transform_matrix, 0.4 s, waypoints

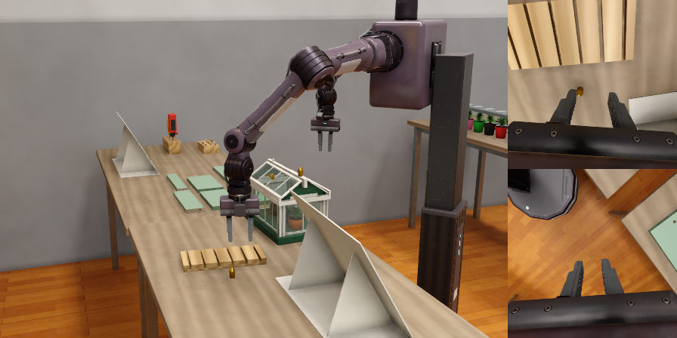R 416 -199 212, 0 0 -100, 97 24 0, 26. L 329 573 111, 0 -1 -100, -83 -56 1, 46. Base. Camera -529 1904 732, 50 -83 -26, -86 -52 -1
right matrix: -0.241 0.971 -0.001 0.416 0.971 0.241 -0.004 -0.199 -0.003 -0.002 -1.000 0.212; gripper: 0.026
left matrix: 0.555 -0.832 -0.004 0.329 -0.832 -0.555 -0.006 0.573 0.003 0.007 -1.000 0.111; gripper: 0.046
base: 0.000 0.000 0.000

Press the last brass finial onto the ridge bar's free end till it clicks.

right matrix: -0.241 0.971 -0.001 0.415 0.971 0.241 -0.003 -0.199 -0.002 -0.002 -1.000 0.212
left matrix: 0.561 -0.828 0.000 0.331 -0.828 -0.561 0.002 0.616 -0.001 -0.001 -1.000 0.068
